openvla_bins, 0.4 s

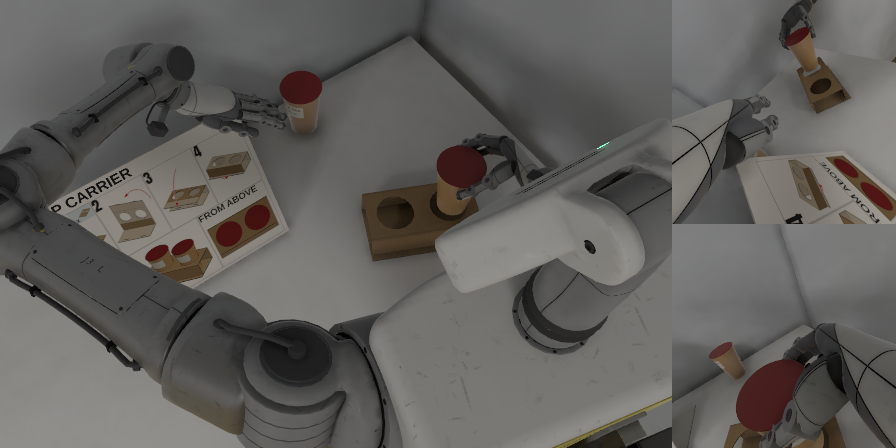R 240 -107 1156, -82 15 56, 15 -87 46, 78, tips 10 -5 134, 24 90 136, 7 89 135, -11 84 131. L -202 -145 1123, -2 52 85, -93 29 -20, 40, tips 30 -104 101, 29 -155 104, 5 -165 110, -19 -157 105. Base. Camera 1162, -1 -48 -88

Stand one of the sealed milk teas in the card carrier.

129 149 166 128 126 129 155 128 128 128 128 128 128 128 128 128 128 128 129 128 128 128 128 128 128 98 128 128 128 128 128 128 128 128 128 128 128 128 128 128 128
